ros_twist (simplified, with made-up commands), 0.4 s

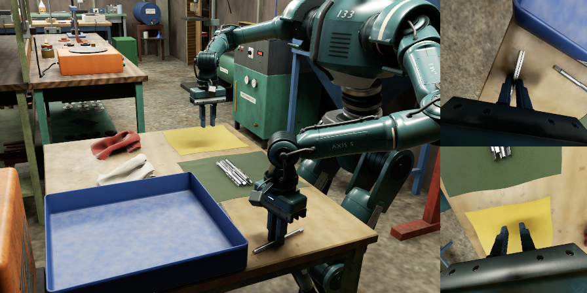R 398 -235 91, -1 0 -100, 100 1 -1, 24. L 466 339 15, 0 0 -100, 23 -97 0, 11. Base. Camera 873 958 518, -37 -85 -37, -92 40 2

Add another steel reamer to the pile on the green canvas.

right_twist: {linear: {x: 0.000, y: 0.000, z: 0.000}, angular: {x: 0.00, y: 0.00, z: 0.00}}
right_gripper: {position: 0.024}
left_twist: {linear: {x: -0.012, y: -0.005, z: 0.072}, angular: {x: 0.00, y: 0.00, z: 0.00}}
left_gripper: {position: 0.000}
cmd_vel: {linear: {x: 0.000, y: 0.000}, angular: {z: 0.000}}
